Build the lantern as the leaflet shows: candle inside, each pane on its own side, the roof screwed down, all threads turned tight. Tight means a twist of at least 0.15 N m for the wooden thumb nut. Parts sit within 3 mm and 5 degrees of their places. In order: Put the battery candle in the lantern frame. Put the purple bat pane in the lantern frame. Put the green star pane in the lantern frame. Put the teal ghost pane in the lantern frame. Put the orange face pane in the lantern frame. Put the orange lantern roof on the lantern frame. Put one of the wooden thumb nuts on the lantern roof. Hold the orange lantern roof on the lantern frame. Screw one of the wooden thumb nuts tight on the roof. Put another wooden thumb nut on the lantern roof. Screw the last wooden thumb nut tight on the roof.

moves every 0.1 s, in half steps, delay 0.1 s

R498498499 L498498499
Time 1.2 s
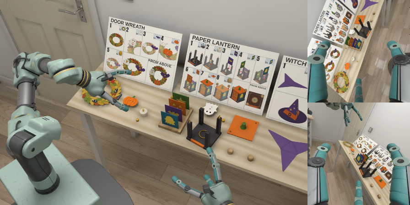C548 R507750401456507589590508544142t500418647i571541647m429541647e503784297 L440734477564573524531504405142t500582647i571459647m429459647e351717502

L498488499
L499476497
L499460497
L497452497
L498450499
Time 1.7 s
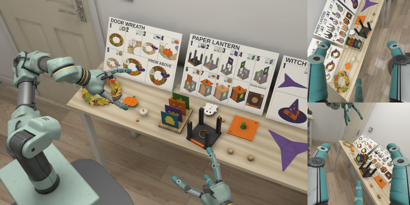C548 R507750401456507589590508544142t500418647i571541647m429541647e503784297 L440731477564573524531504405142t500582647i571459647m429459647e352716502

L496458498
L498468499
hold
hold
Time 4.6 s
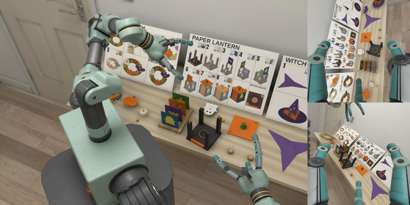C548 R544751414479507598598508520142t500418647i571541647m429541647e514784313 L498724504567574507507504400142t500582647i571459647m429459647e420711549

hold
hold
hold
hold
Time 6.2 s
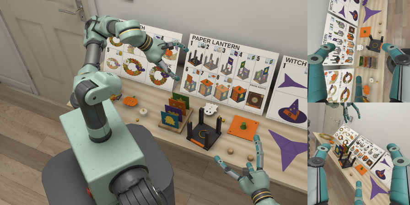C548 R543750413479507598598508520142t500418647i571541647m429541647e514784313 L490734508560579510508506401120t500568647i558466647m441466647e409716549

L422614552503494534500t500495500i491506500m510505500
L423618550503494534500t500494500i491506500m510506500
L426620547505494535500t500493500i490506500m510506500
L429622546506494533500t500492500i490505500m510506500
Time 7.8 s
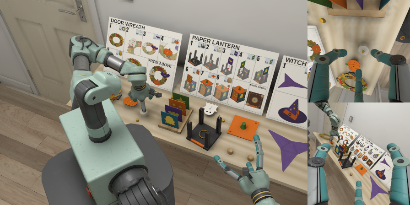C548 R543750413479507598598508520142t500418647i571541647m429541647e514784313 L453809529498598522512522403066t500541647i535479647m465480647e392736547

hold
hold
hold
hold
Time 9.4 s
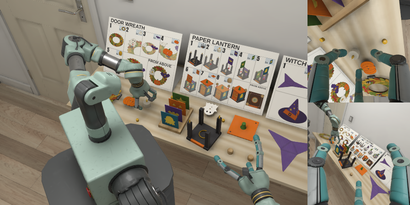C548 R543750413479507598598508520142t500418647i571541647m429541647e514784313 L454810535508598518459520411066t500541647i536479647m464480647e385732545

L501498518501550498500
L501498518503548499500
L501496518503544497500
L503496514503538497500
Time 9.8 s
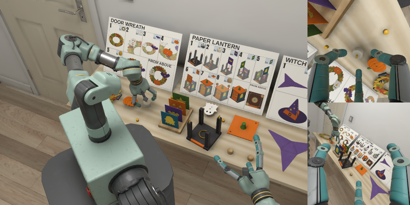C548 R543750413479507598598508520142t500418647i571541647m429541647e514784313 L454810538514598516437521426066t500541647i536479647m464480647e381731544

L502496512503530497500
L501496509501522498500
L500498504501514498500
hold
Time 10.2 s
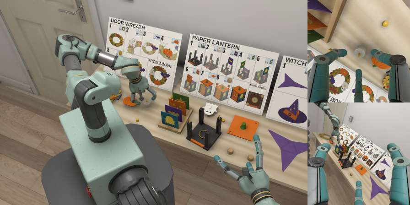C548 R543750413479507598598508520142t500418647i571541647m429541647e514784313 L455810541517597514425522438066t500541647i536479647m464480647e379729543

hold
hold
hold
L501496503500492500500
L502496505500484500500
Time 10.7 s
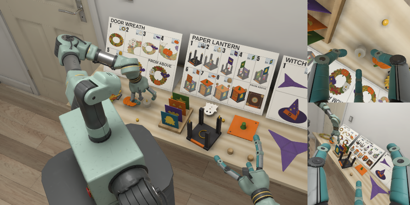C548 R543750413479507598598508520142t500418647i571541647m429541647e514784313 L455810541518597514425523438066t500541647i536479647m464480647e379729543

L505496509500474500500
L506496511500470500500
L505496509502472501500
L503498508502478501500
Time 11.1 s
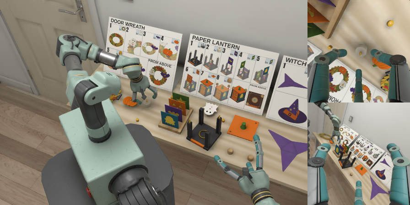C548 R543750413479507598598508520142t500418647i571541647m429541647e514784313 L456810542516597516433523429066t500541647i536479647m464480647e380730544

hold
L499498502500492500500
hold
hold
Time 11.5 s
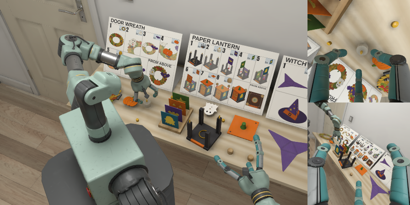C548 R543750413479507598598508520142t500418647i571541647m429541647e514784313 L456810543514597518439523424066t500541647i536479647m464480647e382731544

hold
L499514497t500496500i496502500m504502500
L499532497500502500500t500495500
L499548497t500495500i496503500m504503500
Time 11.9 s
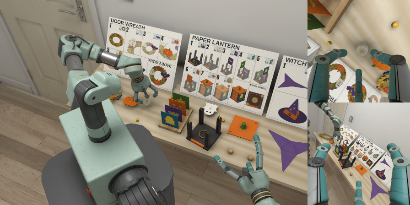C548 R543750413479507598598508520142t500418647i571541647m429541647e514784313 L456812543514597518439523424061t500538647i533481647m467481647e382731544

L497554497t500495500i496503500m504503500
L499550497500500500500t500495500i496503500m504503500
L497542497t500495500i496502500m505502500
L499528497t500495500i496502500m505502500
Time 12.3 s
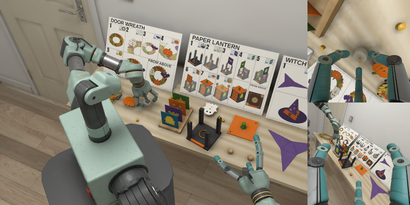C548 R543750413479507598598508520142t500418647i571541647m429541647e514784313 L456820543514598517438522424049t500532647i529484647m472484647e385734545

Lt500495500i496502500m504502500
Lt500495500i496502500m504503500
Lt500495500i496502500m504503500
Lt500495500i496502500m504503500
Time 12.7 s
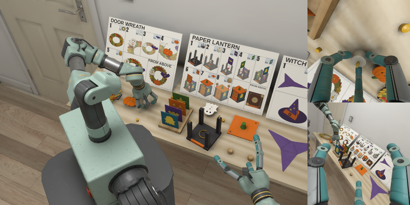C548 R543750413479507598598508520142t500418647i571541647m429541647e514784313 L456822543514598517438522424038t500526647i524486647m477487647e385735545

Lt500495500i496502500m505502500
Lt500500499i498501500m501500500
Lt500495498i494504497m507504497
Lt500490496i488507494m513508494
Lt500486494i483510491m517510491
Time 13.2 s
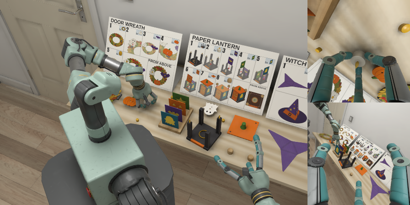C548 R543750413479507598598508520142t500418647i571541647m429541647e514784313 L456822543514597517438522424034t500524646i522487646m478487647e385735545

L498494499t500491497i489506496m512507495
L501472498
L504446495m511507495
L518412484
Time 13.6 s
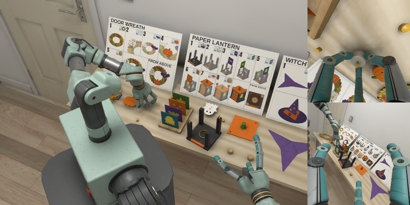C548 R543750413479507598598508520142t500418647i571541647m429541647e514784313 L456821543514597517438522424032t500523646i522488646m479488646e384734545

L530390469
L547374455e538482514
L558374444t500490496i489506495m512507495
L571384434t500489495i487507494m514508493
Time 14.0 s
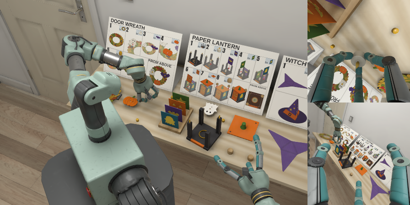C548 R543750413479507598598508520142t500418647i571541647m429541647e514784313 L461804538514597517439522424032t500524647i521488646m479488646e388731546

L584400424t500487495i485508494m515509493
L596426415i485508493m516509492
L606446408t500489496i487507495m514508494
L613466402t500491497i490506496m511507495
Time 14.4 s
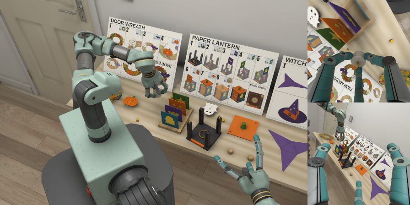C548 R543750413479507598598508520142t500418647i571541647m429541647e514784313 L473790529514597517438522424032t500523646i521488646m479488646e401731549

L617476402
L618482400t500491496
L617488402
L619490402
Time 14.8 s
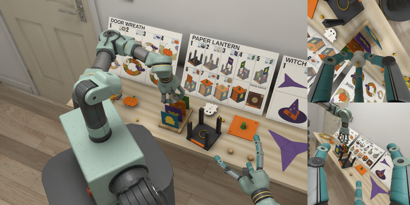C548 R544750413479507598598508520142t500418647i571541647m429541647e514784313 L491786514514598517438522424032t500524647i521488646m479488646e429732548

L617494406
L610496414
L597498423
L577498441
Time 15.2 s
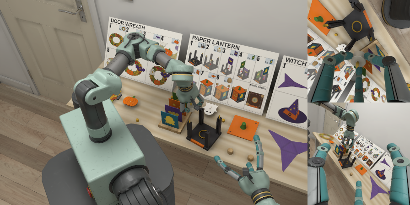C548 R544750413479507598598508520142t500418647i571541647m429541647e514784313 L512785498514598517438522424032t500523646i521488646m479488646e459731538

L556496459
L533496477
hold
hold
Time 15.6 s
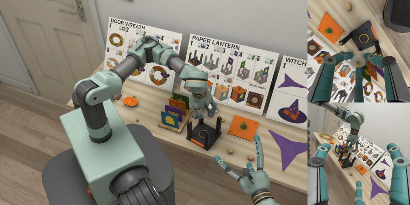C548 R544750413479507598598508520142t500418647i571541647m429541647e514784313 L521785491514598517438522424032t500523646i521488646m479488646e466731533

hold
hold
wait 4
L497504503493500501500
L495516502488500504500
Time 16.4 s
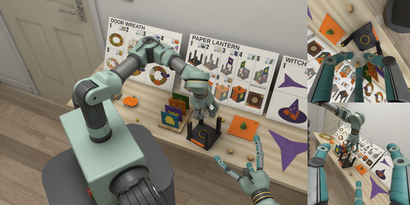C548 R544750413479507598598508520142t500418647i571541647m429541647e514784313 L522785491514597517438522424032t500523646i521488646m479488646e466731533

L495544502486500503500e482554506
L496570500488502504500
L496590500
L497598501496500500500
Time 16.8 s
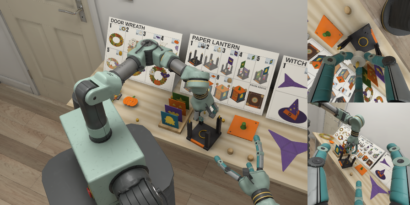C548 R544750413479507598598508520142t500418647i571541647m429541647e514784313 L521791491512599511438516423032t500523646i521488646m479488646e464737534

L498600499
L498596499
L498584499
L496570498
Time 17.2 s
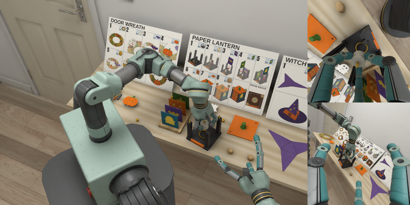C548 R544750413479507598598508520142t500418647i571541647m429541647e514784313 L521806491512599509438514423032t500524646i521488646m479488646e462747533

L497550501
L496536500e500512496
L497526501
L498520499
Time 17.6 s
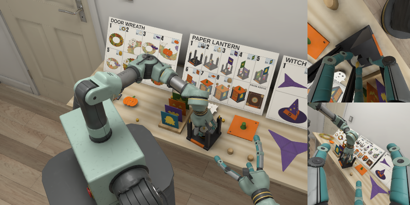C548 R544750413479507598598508520142t500418647i571541647m429541647e514784313 L521817491512599509438515423032t500524646i521488646m479488646e461752531

hold
hold
hold
Lt500492497i491504496m509505496
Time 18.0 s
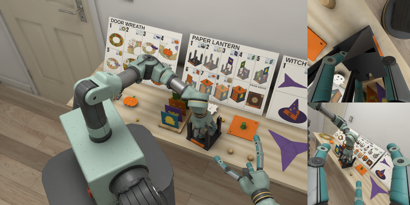C548 R544750413479507598598508520142t500418647i571541647m429541647e514784313 L521819491512599509438515423032t500524646i521488646m479488646e462753531

L497500501t500497499i497502499m503502499
Lt500501500i501500500m499500500
Lt500502500i502499500m498499500
Lt500503500i503498500m497498500
Lt500504500i503498500m497498500
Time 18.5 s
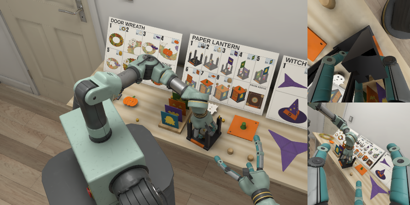C548 R544750413479507598598508520142t500418647i571541647m429541647e514784313 L521819490512599509438515423036t500525647i523487646m477487646e462753531

Lt500507500i505497500m495497500
hold
hold
hold
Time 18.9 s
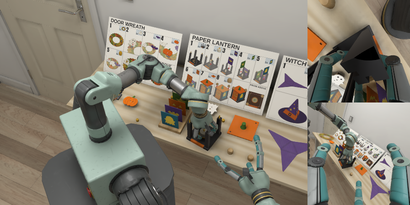C548 R544750413479507598598508520142t500418647i571541647m429541647e514784313 L521819491512599509438515423048t500532647i528484646m472485646e461753531

L497494501
L497480501
L497458501
L498430499
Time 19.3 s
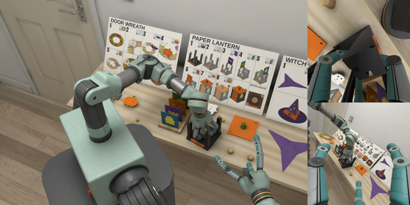C548 R544750413479507598598508520142t500418647i571541647m429541647e514784313 L521817491512599509438515423050t500533647i529484646m472484646e462751532

L498408499
L498394499
L496390500
L496396500
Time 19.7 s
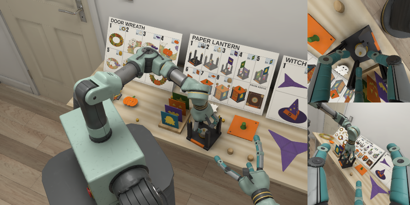C548 R544750413479507598598508520142t500418647i571541647m429541647e514784313 L521802491512599509438515423050t500533647i529484646m472484646e463742533

L497410501e507448505
L497428501e506462502
L497448501
L497466501
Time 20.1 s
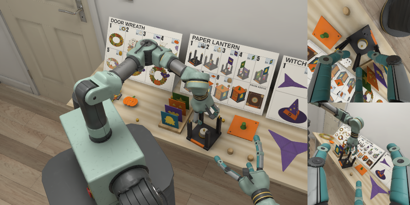C548 R544750413479507598598508520142t500418647i571541647m429541647e514784313 L521791491512599509438515423050t500533647i529484646m472484646e464735534

hold
hold
hold
hold
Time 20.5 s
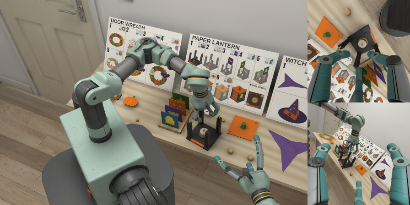C548 R544750413479507598598508520142t500418647i571541647m429541647e514784313 L521788491512599509438515423050t500533647i529484646m472484646e464733534

L483496510496498494500t500496500i497502500m503501500
L467494523489496489500t500492500i494503500m506503500
L441494543481492479500t500496499i495502499m505502499
L421496558472490473500t500498500i498501500m501501500
L406498569468488467500t500496500i496502500m503502500
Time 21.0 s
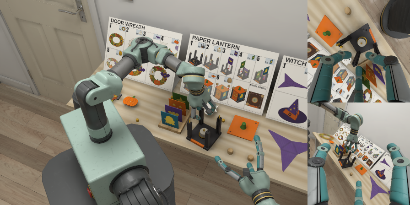C548 R544750413479507598598508520142t500418647i571541647m429541647e514784313 L518788493517598505440514421039t500527646i524486646m476486646e457735538

L400500573466486466500i497502501
L400504573466486466500i497502500
L403508570466486468500t500498499i497502499m502501499
L415516562467488471500t500493497i491505496m508505497
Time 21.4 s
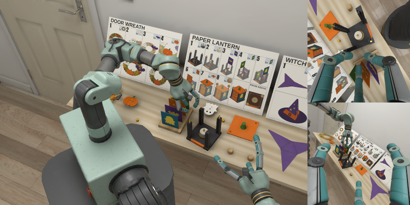C548 R543750413479507598598508520142t500418647i571541647m429541647e514784313 L502788505536593488449509415032t500523646i521488646m479488646e417742548

L428522552471490475500t500499500i498501500m501500500
L449526539476492479500t500496499i494503498m506503498
L464524528483494484500t500504502i504498502m498498502
L480516516
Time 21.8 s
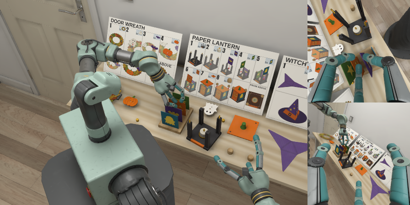C548 R543750413479507598598508520142t500418647i571541647m429541647e514784313 L492792513549584476454501411021t500519645i515491645m483490644e394739547

Lm497498502
hold
hold
hold
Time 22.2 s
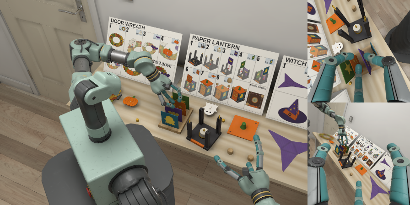C548 R543750413479507598598508520142t500418647i571541647m429541647e514784313 L490793514551582474455500411029t500523647i520489646m481489646e392739546

hold
hold
hold
L499498497
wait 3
L500510496t500495500i496502500m504503500
L500522494499500497500
L499536493t500495500i496502500m504503500
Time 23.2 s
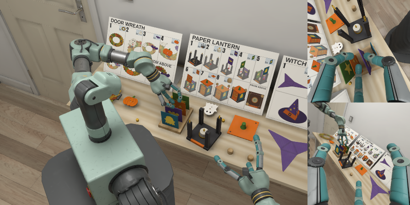C548 R543750413479507598598508520142t500418647i571541647m429541647e514784313 L490794514551582474455500411028t500522647i519489646m481489647e392739546

L498540495t500495500i496502500m504502500
L498538495t500495500i496502500m504502500
L499530497t500495500i496502500m504502500
L499520497t500495500i496503500m504503500
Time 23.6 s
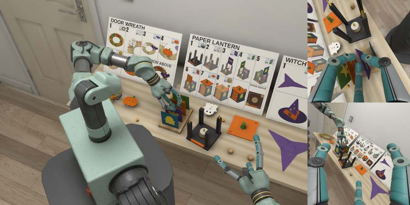C548 R543750413479507598598508520142t500418647i571541647m429541647e514784313 L490800513552581474455500411015t500515647i514492647m486492647e392741546

Lt500495500i496503500m504503500
Lt500495500i496503500m505503500
Lt500500499i495502500m505503500
Lt500501499i500500499m505503499
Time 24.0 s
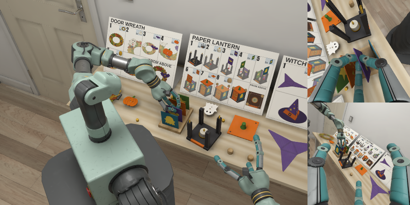C548 R543750413479507598598508520142t500418647i571541647m429541647e514784313 L490802513552581474455500411006t500510647i510494647m491494647e392742546

Lt500492496i493505495m507505495
Lt500480490i480512485m520512484
Lt500472482i469518473m530518471
L498494499t500471479i468519469m532520467
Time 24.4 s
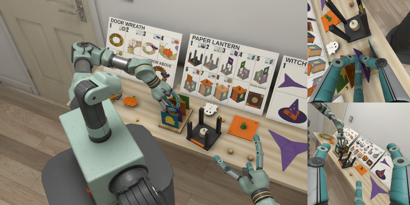C548 R543750413479507598598508520142t500418647i571541647m429541647e514784313 L490802513552581474455500411000t500508646i506495645m495495646e392742546

L499476497t500472480i469519470m531520468
L503454493
L519432471500504500500m531520469
L537420448500508500500
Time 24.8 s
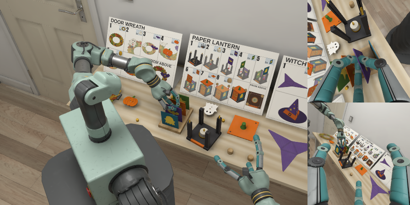C548 R543750413479507598598508520142t500418647i571541647m429541647e514784313 L491799513552581474455500411000t500507646i505495645m495495645e393741546

L560416434500512500500
L577416435502514501500
L595416444502516501500
L605418457500516500500
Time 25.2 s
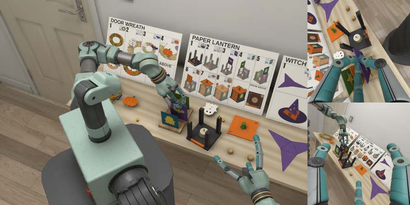C548 R543750413479507598598508520142t500418647i571541647m429541647e514784313 L498788505551581471451500413000t500507646i505495645m495495645e403743548

L612424471500516500500
L612430482500514500500
L605438492500514500500
L592448497500512500500
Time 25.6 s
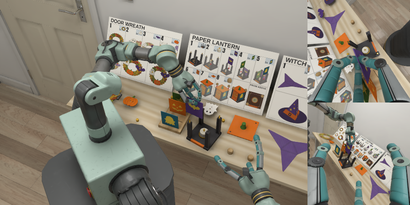C548 R544750413479507598598508520142t500418647i571541647m429541647e514784313 L515776499548582467443500418000t500507646i505495645m495495645e425743547

L573460502
L553470503501506498500
L530480502
hold
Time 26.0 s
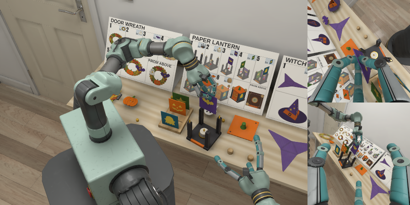C548 R544750413479507598598508520142t500418647i571541647m429541647e514784313 L528770499545582464439499421000t500507646i505495645m495495645e438740545

hold
L500498500
hold
hold
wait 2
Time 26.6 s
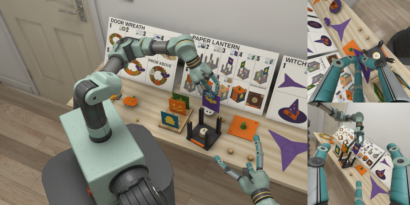C548 R544750413479507598598508520142t500418647i571541647m429541647e514784313 L531768499546581464438500421000t500507646i505495645m495495645e440740545

L497514497497500501500
L498528495497500503500
L500536496
L499534497
L498528499
